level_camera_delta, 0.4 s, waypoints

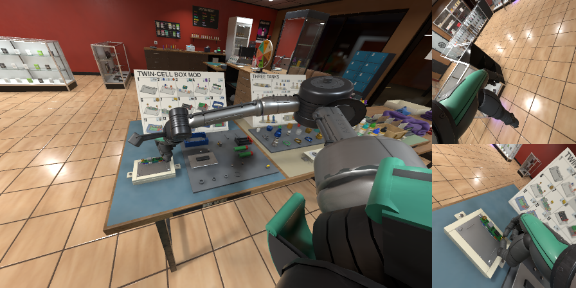R -156 365 397, -4 100 4, -61 -5 79, 2, tips 19 35 106, 18 59 108, 7 45 72, -9 41 65, -21 40 59. L -543 102 -3, 0 100 0, 95 0 -31, 96, tips 15 12 123, 21 -106 124, 4 -106 125, -13 -107 122, -28 -104 102. Base. Head -40 30. Camera 400, 5 58 81, 100 -9 0

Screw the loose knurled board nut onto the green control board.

R500500500500500500499t490500500i509498500m500500499r500500500l501500499 L500500500
